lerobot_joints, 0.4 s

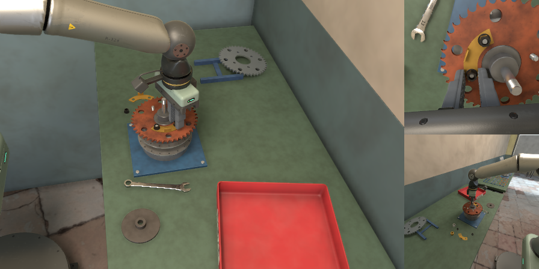R joints 14 29 17 84 -9 68 161, 601 -15 124, 0 0 -100, -40 92 0, 17. Torso joints 426. Camera 487 -669 777, 18 66 -73, 97 -22 4
{"j1.pos": 13.7, "j2.pos": 29.4, "j3.pos": 17.5, "j4.pos": 84.4, "j5.pos": -8.9, "j6.pos": 67.6, "j7.pos": 161.3, "grip.pos": 15, "t1.pos": 426.3}

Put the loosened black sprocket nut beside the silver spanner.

{"j1.pos": 13.7, "j2.pos": 29.5, "j3.pos": 17.6, "j4.pos": 84.4, "j5.pos": -9.2, "j6.pos": 67.7, "j7.pos": 160.4, "grip.pos": 0, "t1.pos": 426.3}
